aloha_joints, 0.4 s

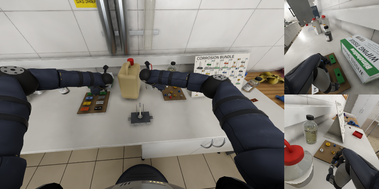R joints 84 15 -98 76 -129 103 -25, 647 -134 83, 37 2 -93, 5 -100 0, 5, tips 18 32 106, 18 60 108, 6 44 65, -10 42 58, -22 41 53. L joints 98 30 -125 82 -117 83 -19, 646 297 57, 39 3 -92, 5 -100 -1, 40, tips 14 -9 124, 15 -85 125, 6 -44 74, -10 -40 66, -21 -39 59. Torso joints 681. Base. Camera 130 -2 562, 68 -2 -73, -3 -100 0
[1.702, 0.519, -2.174, 1.439, -2.047, 1.447, -0.335, 0.42, 0.014, -0.009, 0.124, 0.015, -0.085, 0.125, 0.006, -0.044, 0.074, -0.010, -0.040, 0.066, -0.021, -0.039, 0.059, 1.470, 0.263, -1.710, 1.321, -2.245, 1.790, -0.429, 0.05, 0.018, 0.032, 0.106, 0.018, 0.060, 0.108, 0.006, 0.044, 0.065, -0.010, 0.042, 0.058, -0.022, 0.041, 0.053, 0.681, 0.000, 0.000, 0.000]

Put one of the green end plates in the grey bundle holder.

[1.675, 0.493, -2.171, 1.371, -2.047, 1.423, -0.360, 0.42, 0.015, -0.009, 0.124, 0.015, -0.085, 0.126, 0.006, -0.044, 0.074, -0.010, -0.040, 0.066, -0.021, -0.039, 0.058, 1.470, 0.263, -1.710, 1.321, -2.245, 1.789, -0.429, 0.01, 0.018, 0.034, 0.105, 0.019, 0.055, 0.106, 0.006, 0.044, 0.066, -0.010, 0.043, 0.058, -0.021, 0.041, 0.053, 0.681, 0.000, 0.000, 0.000]
